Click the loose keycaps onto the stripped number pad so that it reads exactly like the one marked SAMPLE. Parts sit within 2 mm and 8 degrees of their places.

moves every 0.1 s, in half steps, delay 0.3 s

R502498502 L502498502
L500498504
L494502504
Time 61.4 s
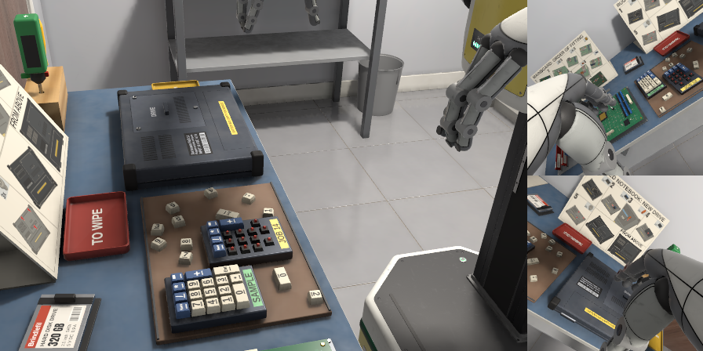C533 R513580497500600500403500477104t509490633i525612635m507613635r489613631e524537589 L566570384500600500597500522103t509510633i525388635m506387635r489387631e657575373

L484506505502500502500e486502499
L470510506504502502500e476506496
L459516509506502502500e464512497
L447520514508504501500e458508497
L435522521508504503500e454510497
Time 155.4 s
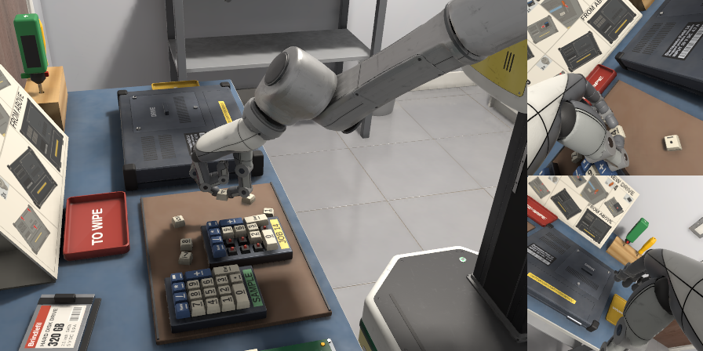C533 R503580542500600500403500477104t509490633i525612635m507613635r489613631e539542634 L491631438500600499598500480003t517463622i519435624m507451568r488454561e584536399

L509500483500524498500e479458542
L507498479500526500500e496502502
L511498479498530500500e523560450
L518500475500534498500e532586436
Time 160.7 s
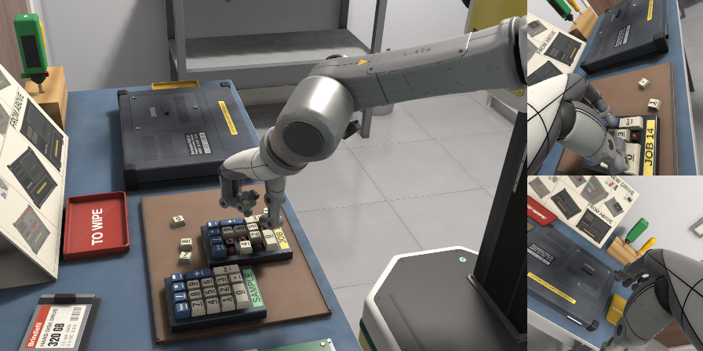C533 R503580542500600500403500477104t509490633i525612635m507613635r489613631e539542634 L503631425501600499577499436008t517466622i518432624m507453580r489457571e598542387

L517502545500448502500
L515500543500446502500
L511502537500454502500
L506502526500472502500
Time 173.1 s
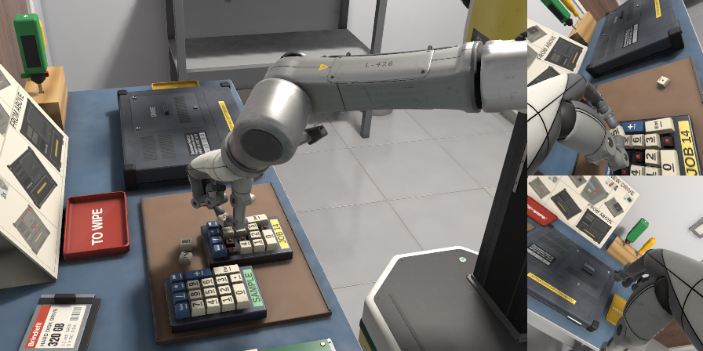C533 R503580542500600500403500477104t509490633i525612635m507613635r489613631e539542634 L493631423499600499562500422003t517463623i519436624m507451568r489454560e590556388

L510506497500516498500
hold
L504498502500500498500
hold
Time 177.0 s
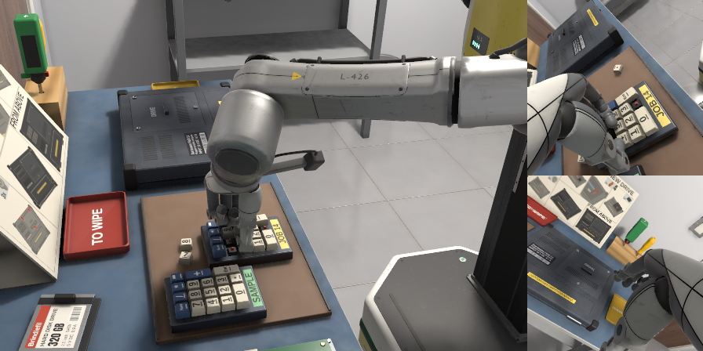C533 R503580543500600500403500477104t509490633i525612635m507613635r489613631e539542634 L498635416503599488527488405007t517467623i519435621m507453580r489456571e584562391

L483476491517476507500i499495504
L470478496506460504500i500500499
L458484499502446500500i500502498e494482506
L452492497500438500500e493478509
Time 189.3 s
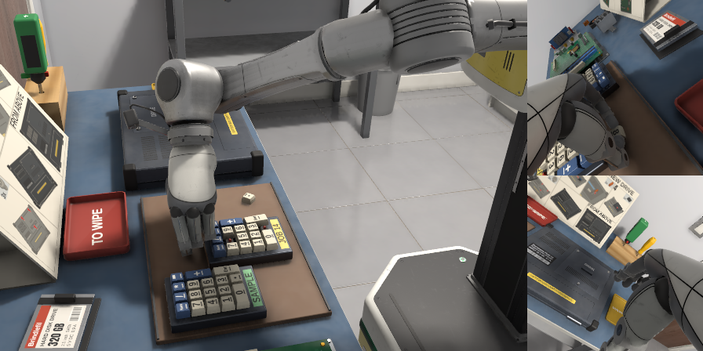C533 R503580543500600500403500477104t509490633i525612635m507613635r489613631e539542634 L477641421500600500485500599003t517463623i519435624m507453579r489457570e556558426

L504490500m500500497r500500497
L504480500m500500497r500499497
L512464497500498500500m500500497r500499497
L526454496500494500500
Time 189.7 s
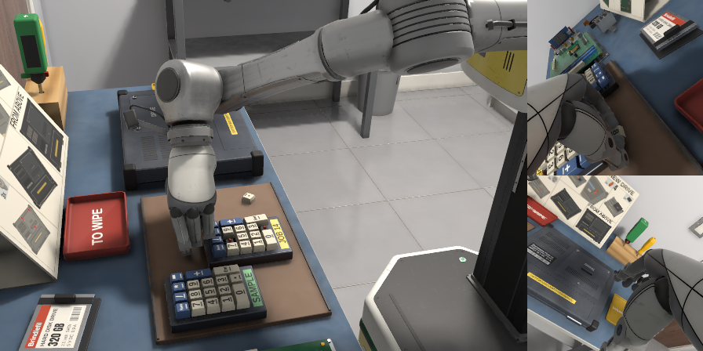C533 R503580542500600500403500477104t509490633i525612635m507613635r489613631e539542634 L477641421500600500485500599003t517463622i519436624m507453575r489457566e556558426

L550458493500488500500t501492497m500500497r500499498
L569474487500484500500e526466466
L567494485500484498500
L553508488502486498500t500493497m500499498r500499499
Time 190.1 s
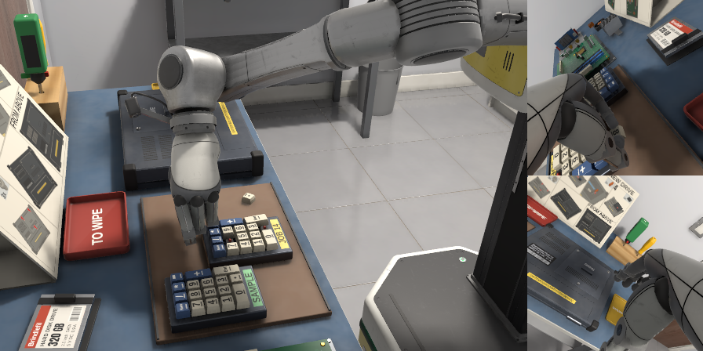C533 R503580542500600500403500477104t509490633i525612635m507613635r489613631e539542634 L480635421500600500483500599003t517463623i519436624m507453571r489456563e558553423

L530510494502492498500
L512504499
hold
hold
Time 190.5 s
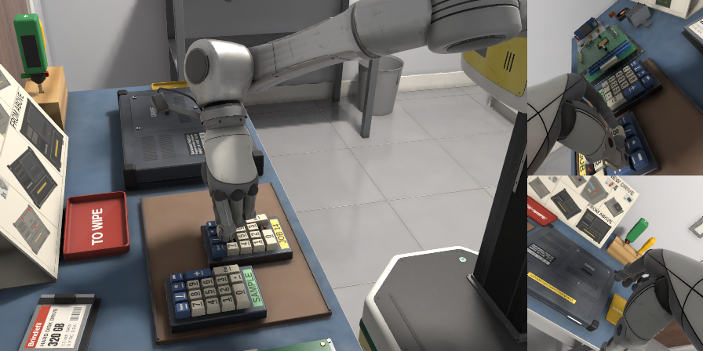C533 R503580542500600500403500477104t509490633i525612635m507613635r489613631e539542634 L493632418499600500472500596003t517463622i519436624m507452568r489455561e564548415

hold
L502500500
L502504500
L502508500t501494498i501505498
Lt500498499i500502499
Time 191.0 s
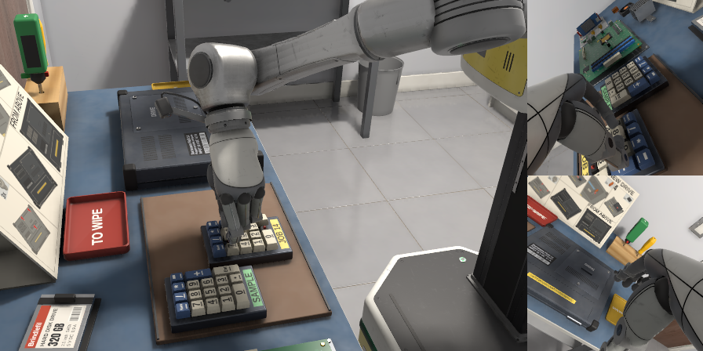C533 R503580542500600500403500477104t509490633i525612635m507613635r489613631e539542634 L494633418500600500471500596003t517463622i519436624m507452567r489454561e564548415

L504502500t500501500i500499500
hold
Lt500501500i500499500
L502500500t500501500i500498500
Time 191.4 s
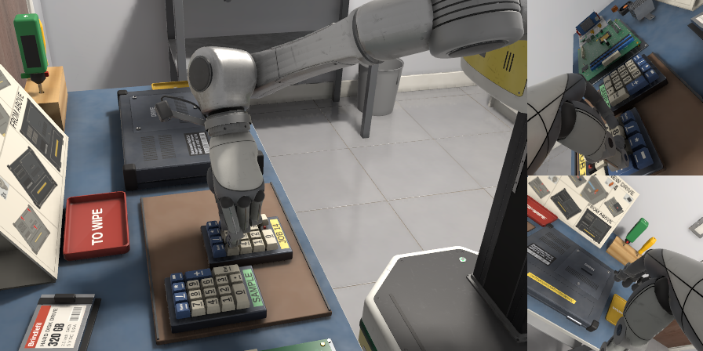C533 R503580542500600500403500477104t509490633i525612635m507613635r489613631e539542634 L494634418500600500471500596003t517463622i519436624m507452567r489454561e564549415

L502498500t500502500i500497500
L502492500502500502500i499497500
L502486502506500504500i499497501
L505486512516500505500i500499500m500501504r500501503
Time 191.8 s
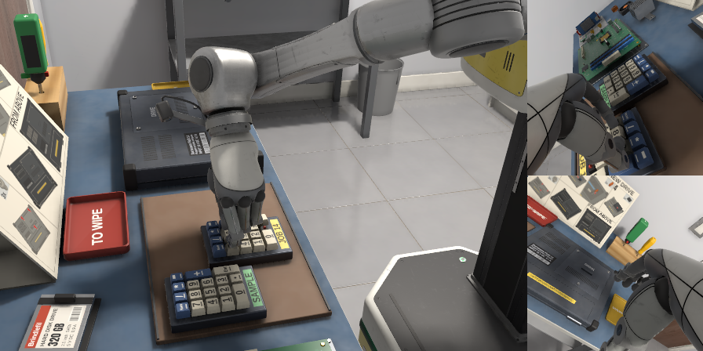C533 R503580542500600500403500477104t509490633i525612635m507613635r489613631e539542634 L494635418500600500471500596005t517465622i519435623m507452567r489454561e564549415

L508492522520502505500m500502507r500501506
L507496516514500503500m500501509r500501506
L502498506506500502500m500500507r500501506
L502498500m499499505r500501505
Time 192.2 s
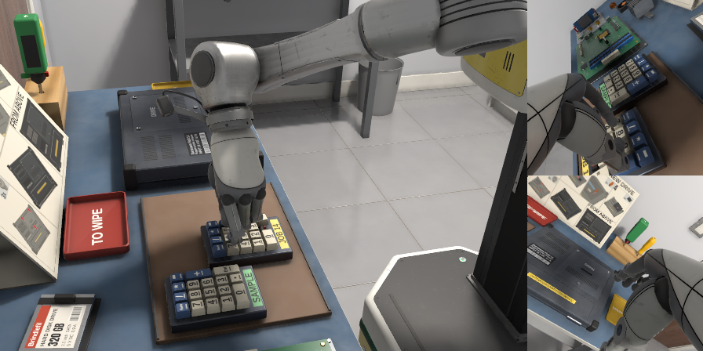C533 R503580542500600500403500477104t509490633i525612635m507613635r489613631e539542634 L494633420498600506471494596008t517466622i518432624m507452568r489454561e566547413

Lm499500503
L502500500
L502514500m500500501
L502526498
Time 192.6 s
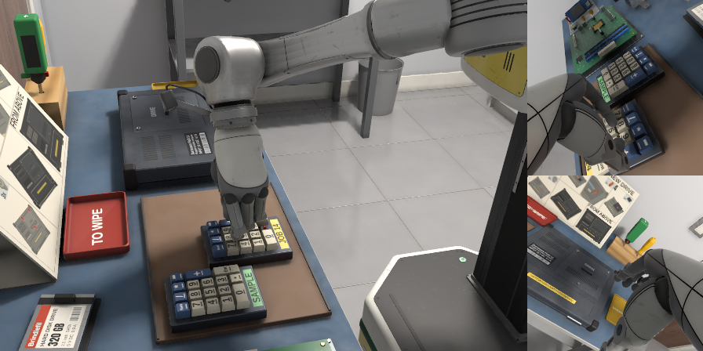C533 R503580542500600500403500477104t509490633i525612635m507613635r489613631e539542634 L494633422496599512472487595008t517467622i518432623m507453578r489456569e568547411

L500520498
Li499498503
L500512502
Li499497504
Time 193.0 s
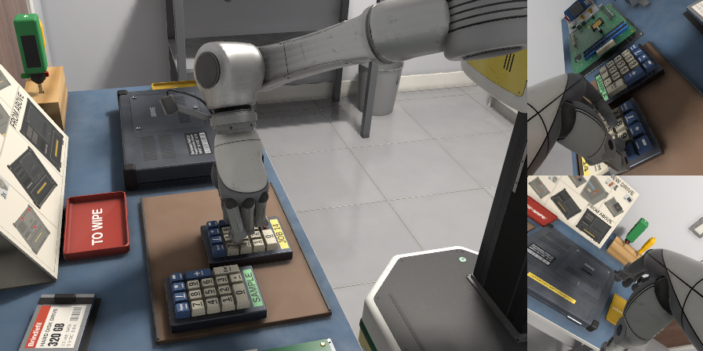C533 R503580542500600500403500477104t509490633i525612635m507613635r489613631e539542634 L494635421496599512472487595007t517467622i519434621m507453579r489456571e567549411

L500510504500500500500i499496505
L501496508488504497500i498495505
L501482518477510492500i498495505e475486540
L507476538481524493500i499495504
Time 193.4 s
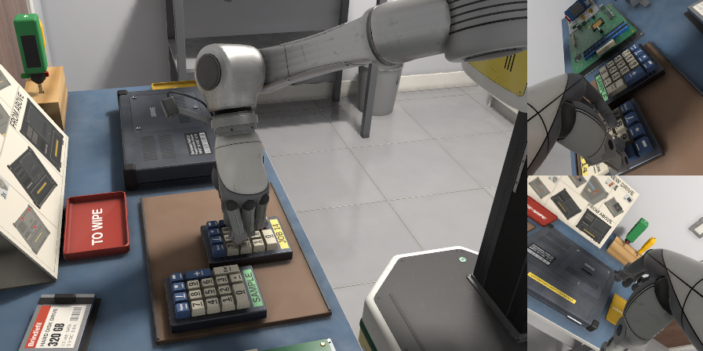C533 R503580542500600500403500477104t509490633i525612635m507613635r489613631e539542634 L495635421496599512472488595006t517467622i519435621m507453579r489456571e567549411

L512476555494538498500i500499500
L519484567500550500500i501502498
L519492575500558500500
L518498579500560500500i500502498e504486502
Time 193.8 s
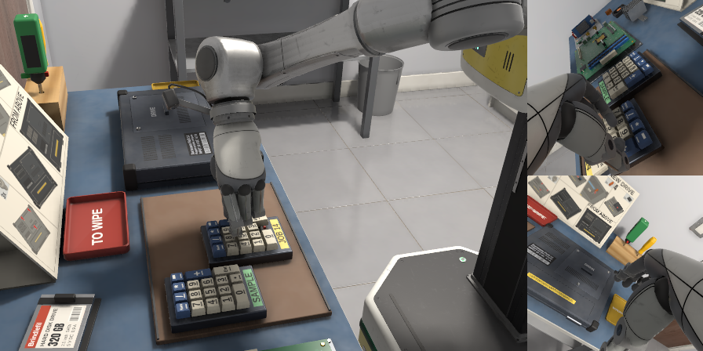C533 R502581542500600500403501477104t509490633i525612635m507613635r489613631e539542634 L494632425500600500480500598009t517467622i517430626m507453580r489456571e564546416

L517502577502558500500e504488502
L517502567502550500500
L514502551502540500500
L508502528502522500500
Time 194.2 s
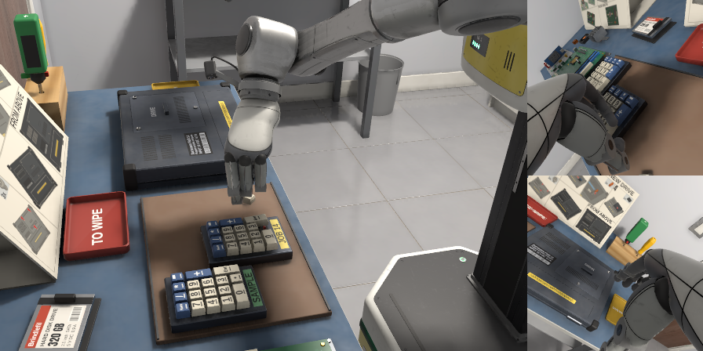C533 R503580542500600500403500477104t509490633i525612635m507613635r489613631e539542634 L498630441500600499521501598008t517467622i518431624m507453580r489456571e566541415

hold
hold
hold
L502518498502502500500
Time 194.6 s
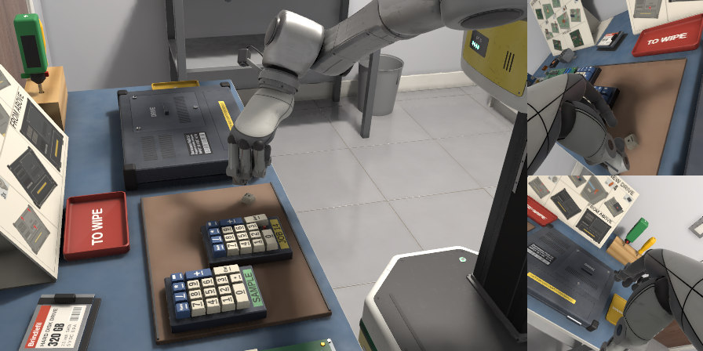C533 R503580543500600500403500477104t509490633i525612635m507613635r489613631e539542634 L500631452500600499548501588008t517467622i518432624m507453580r489456571e567540415

L502536498
L500540500500502502500
L502532500
L502522500
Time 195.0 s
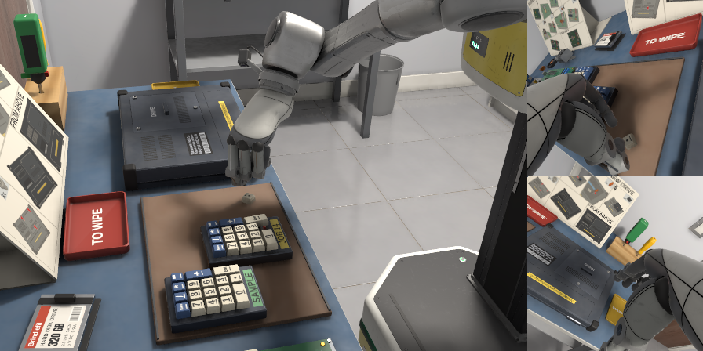C533 R503580543500600500403500477104t509490633i525612635m507613635r489613631e539542634 L500633452501600500549500587008t517467622i518432624m507453580r489456571e567541414

L504512500t500498500i500502500
L502506500t501495500i501505500
L502502500t501495500e495498508
Lt501495500i501505500m500500501e496498506
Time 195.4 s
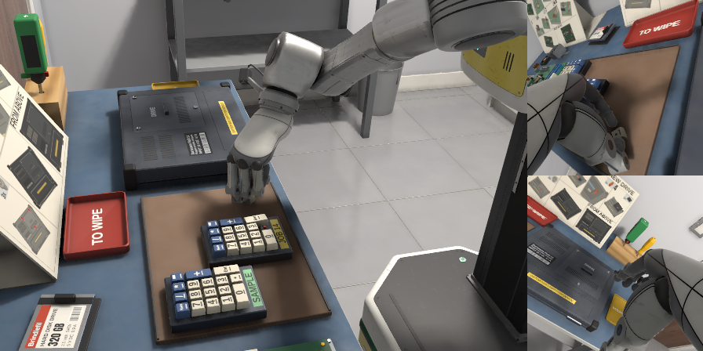C533 R503580542500600500403500477104t509490633i525612635m507613635r489613631e539542634 L500640452500600500550500587008t517467622i518432624m507453580r489456571e565547414

Lt500498499i500502499
Lt500496498i500505497m500500498r500500498
Lt501494497i501506496m500500496r500500497
Lt501494498i501506497r500500497
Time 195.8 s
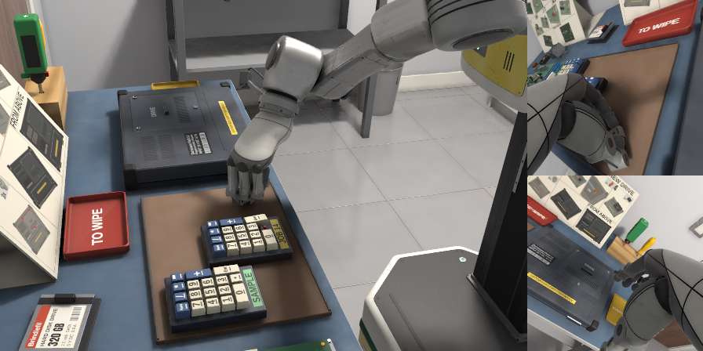C533 R503580542500600500403500477104t509490633i525612635m507613635r489613631e539542634 L500641452500600500550500587003t517463623i519435624m507453580r489456571e564546415

Lt501493498i501506498m500500497r500500497
Lt501493498m500500497r500500497
L502490500t501493498m500500497r500500497
L502480498500502500500t501493498m500500497r500500497
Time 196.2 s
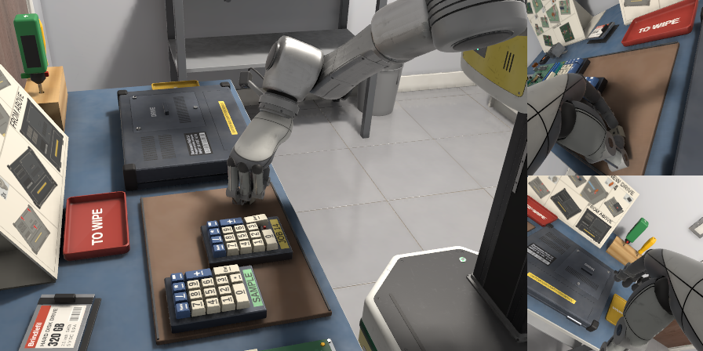C533 R503580542500600500403500477104t509490633i525612635m507613635r489613631e539542634 L500641452500600500550500587002t517463622i519436623m507453577r489456568e565547415

L504464496500508500500t501493498m500500497r500499497
L504454494500518500500
L505460486500536500500t501493498m500500497r500499498
L509474479500554500500e547484451
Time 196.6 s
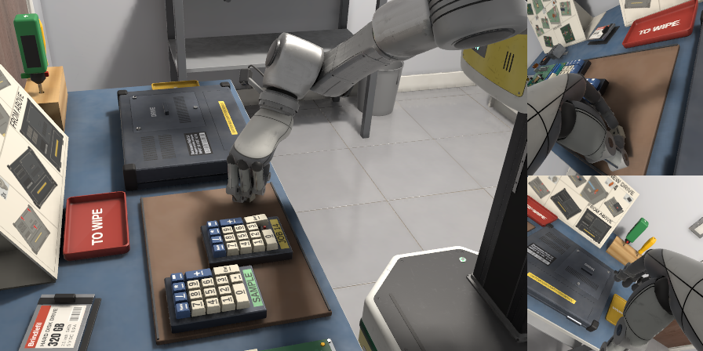C533 R503580542500600500403500477104t509490633i525612635m507613635r489613631e539542634 L500639452500600500550500586002t517463622i519436624m507453573r489456564e565545415

L508486473500562500500t501493497m500499498r500499498e554492444
L508494473502564500500e558500442
L508498473502564500500
L508498475502564500500t500493498m500499499r499499500
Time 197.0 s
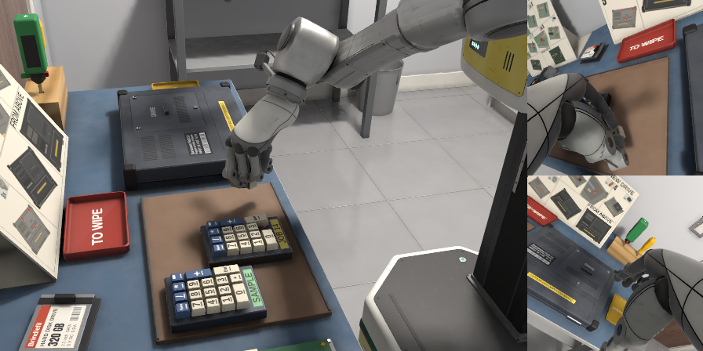C533 R503580543500600500403500477104t509490633i525612635m507613635r489613631e539542634 L501632449500600500571500571002t517463623i519436624m507453570r489455562e573540407

L510500475502562500500
L508500475502562502500e548500467
L508498475502564502500e540490477
L508498475502564500500e527480490
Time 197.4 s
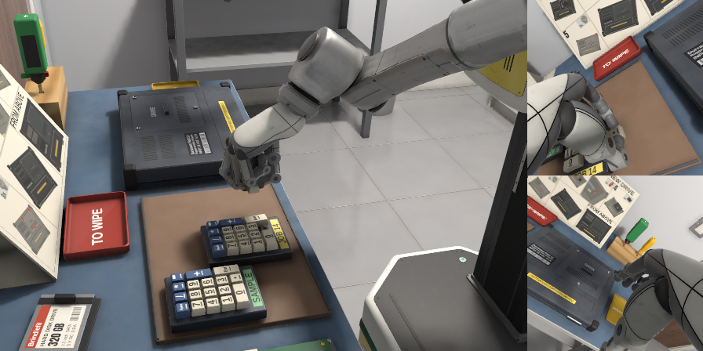C533 R503580542500600500403500477104t509490633i525612635m507613635r489613631e539542634 L502631444501600499595499530003t517463622i519436624m507452568r489454560e585541396

L508500475502564500500e516472501
L508500477502560500500e499462516
L505498482502548500500e484456529
L501496486500536500500e478460534
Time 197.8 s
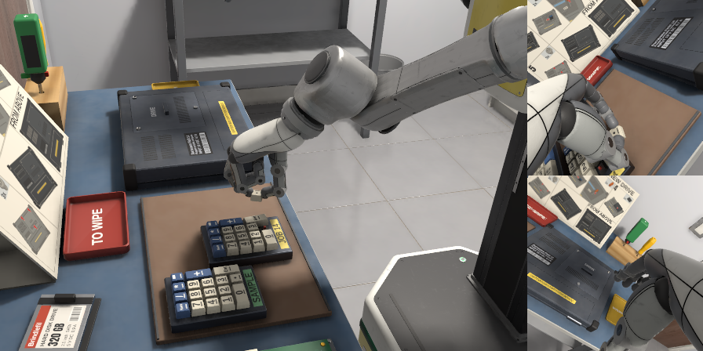C533 R503580542500600500403500477104t509490633i525612635m507613635r489613631e539542634 L504631439501600499599499483003t517463623i519436624m507451568r488453561e594538391

L503496488498528500500
L506498494498528500500
L509500489500538498500
L509500479500552498500
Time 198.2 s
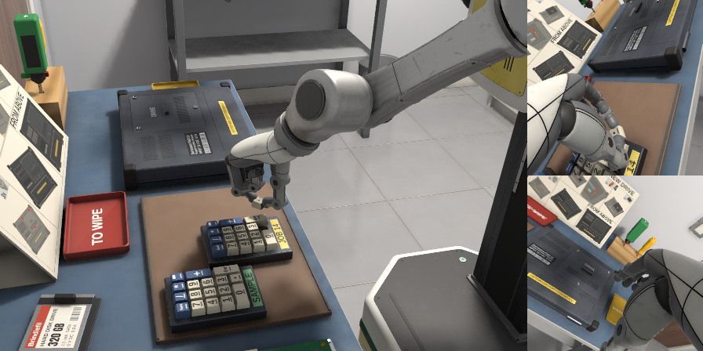C533 R503580542500600500403500477104t509490633i525612635m507613635r489613631e539542634 L504631434500600500586500449003t517463623i519436624m507451568r488453561e593530395

L510498477500562500500e494578476
L508496477502564500500e483564491
L507502481502558498500e470552504
L507512483500548498500
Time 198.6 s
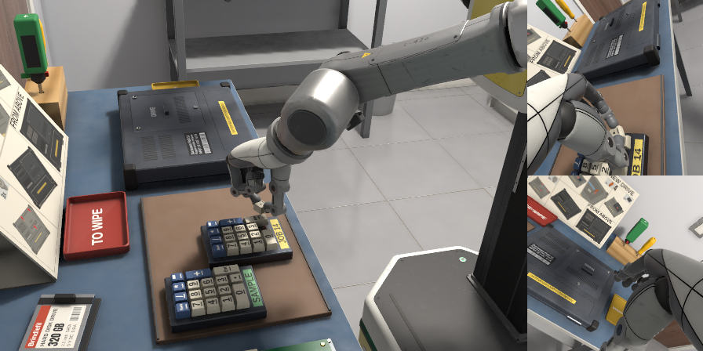C533 R503580542500600500403500477104t509490633i525612635m507613635r489613631e539542634 L505631431500600499568500426003t517463623i519436624m507451568r488453561e596542388

L505514492500532498500
L504506496
hold
hold
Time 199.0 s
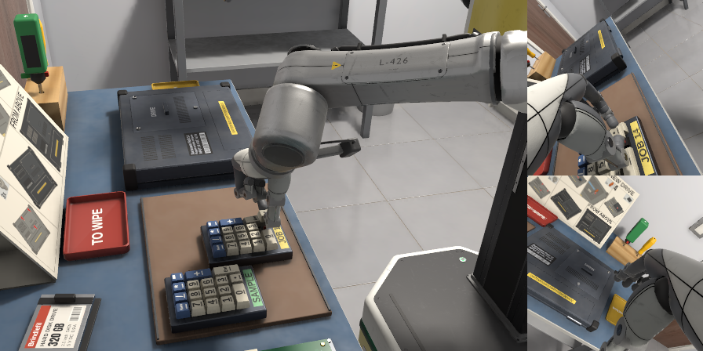C533 R503580542500600500403500477104t509490633i525612635m507613635r489613631e539542634 L506632427499600500531501405003t517463623i519436624m507451568r488453561e593553387

hold
hold
L500500500
L500500498
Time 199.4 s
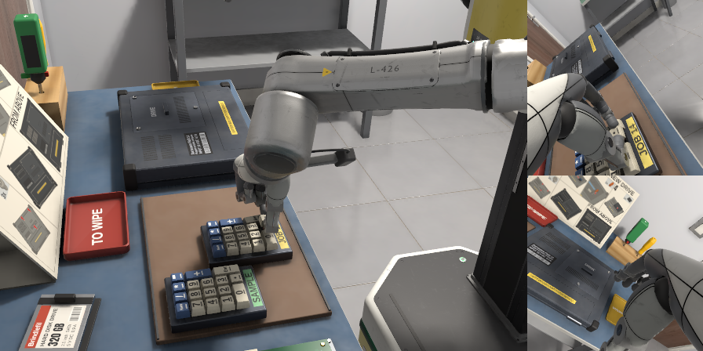C533 R503580542500600500403500477104t509490633i525612635m507613635r489613631e539542634 L507633426500600501526501403003t517463623i519436624m507451568r488453561e591555388

L502502498
L502504500t500495498i501505498
L502504502t500498499i500502499
L502502502t500501500i500499500
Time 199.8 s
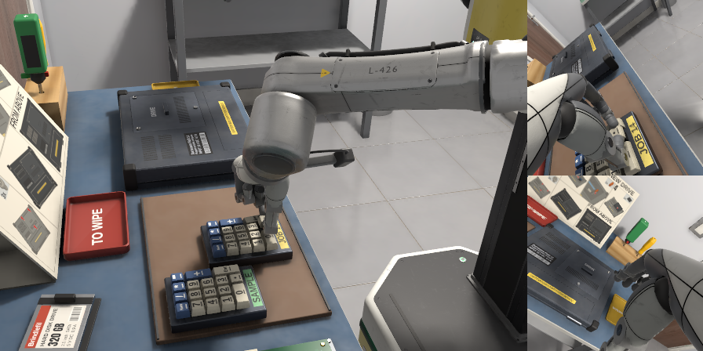C533 R503580542500600500403500477104t509490633i525612635m507613635r489613631e539542634 L506633426500600500526500403003t517463623i519436624m507451568r488453561e591555388

hold
Lt500501500i500499500
Lt500501500i500499500
L502498500498500500500t500503500i500497500
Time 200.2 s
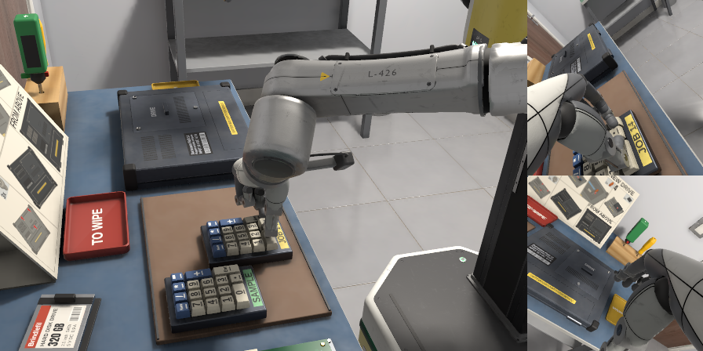C533 R503580542500600500403500477104t509490633i525612635m507613635r489613631e539542634 L506634426500600500526500403004t517464623i518435624m507451568r488453561e591555388

L502492500496500500500
L502486500492500499500i499497500
L499486492486500497500i499500500m500501504r500502503
L499492482480500495500i500501500m500502507r501503507
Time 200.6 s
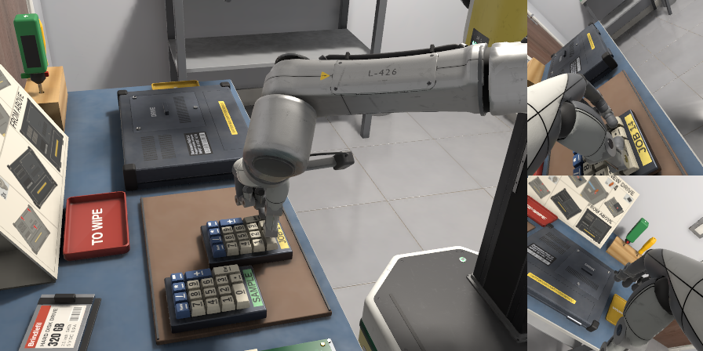C533 R503580542500600500403500477104t509490633i525612635m507613635r489613631e539542634 L506634425500600500526499403007t517466623i519433624m507451568r488453561e591555388

L499496486486500495500m500502508r501503507
L500496496494500498500m500500507r500501506
Lm500500502r500500504
Lm500500502
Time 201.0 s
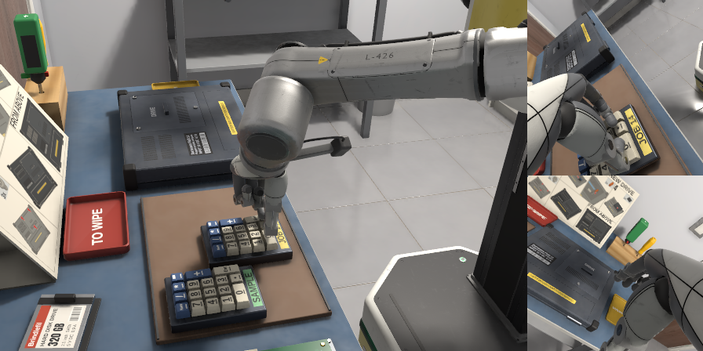C533 R503580542500600500403500477104t509490633i525612635m507613635r489613631e539542634 L506633422503599489526488404008t517467623i518432624m507453573r489456565e590552389

Lm500500502r500500502
hold
L502500504m500499502
hold
hold
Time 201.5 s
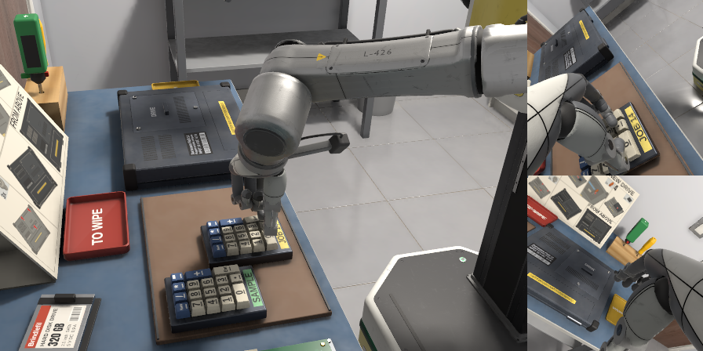C533 R503580542500600500403500477104t509490633i525612635m507613635r489613631e539542634 L506632422503599488526487404008t517467623i518432624m507454579r489456571e589551390

hold
L502512502
L504526502e488512505
L502520500
L504514498
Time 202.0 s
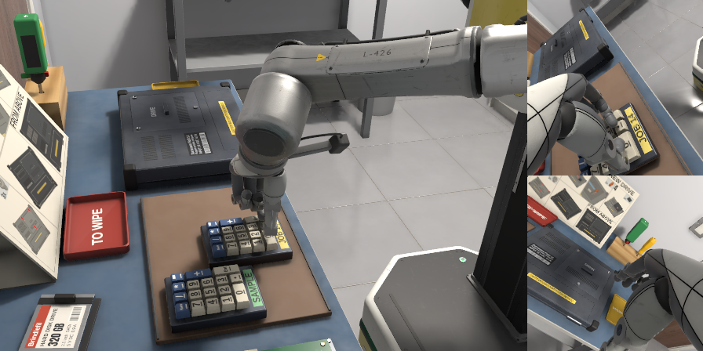C533 R503580542500600500403500477104t509490633i525612635m507613635r489613631e539542634 L506633422503599488526487404008t517467623i518432624m507453580r489456571e589551390

Li499496503
hold
L506508496502500500500t500502499i498492504
L505494492512498503500t499506499i497487504
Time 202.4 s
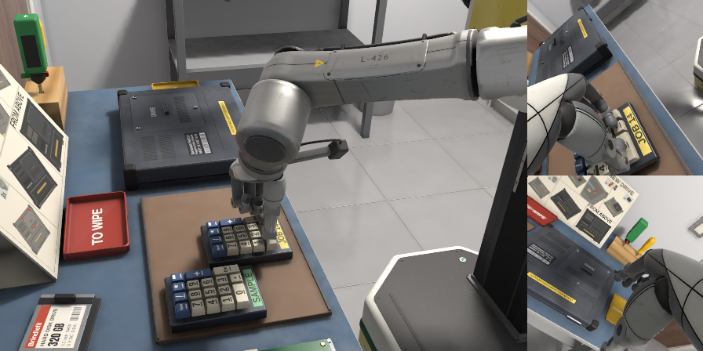C533 R503580543500600500403500477104t509490633i525612635m507613635r489613631e539542634 L506635423503599488526488404006t517467623i519435621m507453580r489456571e588552390

L505476490523496506500t499509500i497482504
L505456488518488505500t498510500i496479502
L505444484506478502500t498510501i499490500
L505438480500468500500t498510505i500495503e532460492
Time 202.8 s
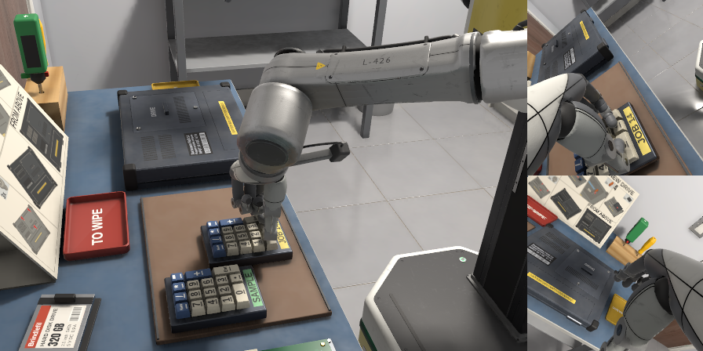C533 R503580542500600500403500477104t509490633i525612635m507613635r489613631e539542634 L506634423502600492526492404010t516469622i518432623m507453580r489456571e590553389

L506440475500460500500t497514508i501496506e537456491
L506442472500456500500t497513509i501495508e539460491
L506444470500456500500t498506505i500495506e540464493
L504444470500458502500e538464495
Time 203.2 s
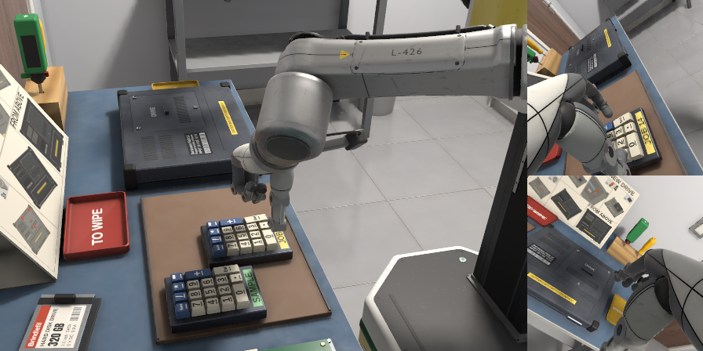C533 R503580542500600500403500477104t509490633i525612635m507613635r489613631e539542634 L507624419500600500541500409032t514481624i516413626m507453580r489456571e597549385

L504444474500458502500t500500501
L504452478500464500500t500499500
L505466484500474500500t500500501
L503482492498486500500
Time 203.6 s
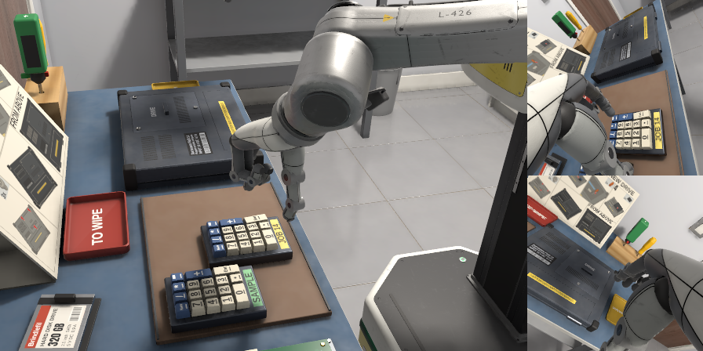C533 R503580542500600500403500477104t509490633i525612635m507613635r489613631e539542634 L507612412500600500568500427046t512492632i516406634m507453580r489456571e607540384

hold
hold
L502498502500500500500t500500499
hold
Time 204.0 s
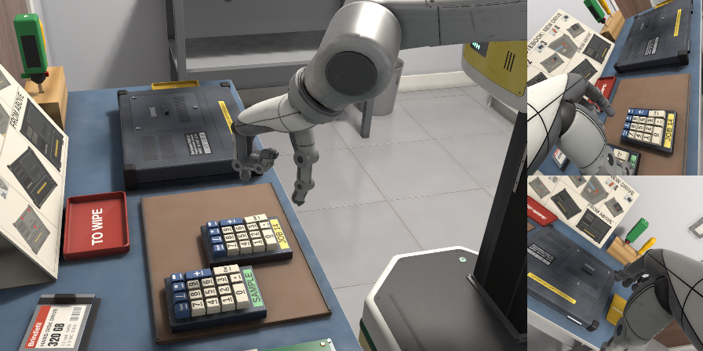C533 R503580542500600500403500477104t509490633i525612635m507613635r489613631e539542634 L508605409500600500582500442046t512492633i516406634m507453580r489456571e613536383

hold
hold
hold
hold
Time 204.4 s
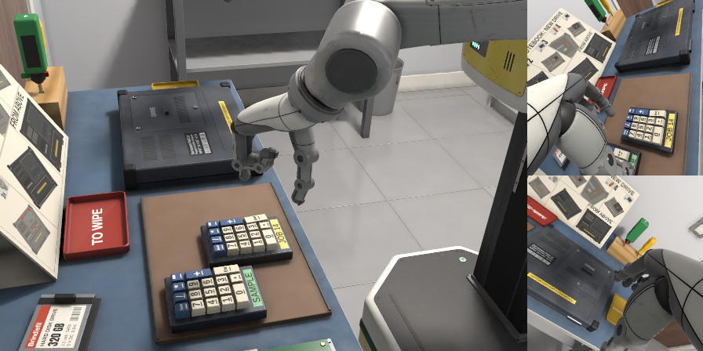C533 R503580542500600500403500477104t509490633i525612635m507613635r489613631e539542634 L508605408500600500582500443046t512492633i516406634m507453580r489456571e613535383

hold
hold
hold
hold
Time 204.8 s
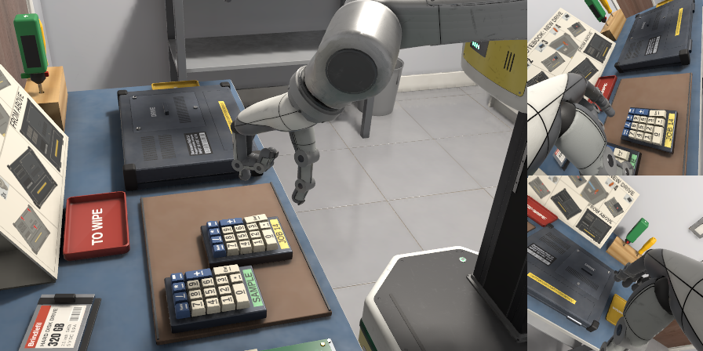C533 R503580542500600500403500477104t509490633i525612635m507613635r489613631e539542634 L508605408500600500582500443046t512492633i516406634m507453580r489456571e613535383

done
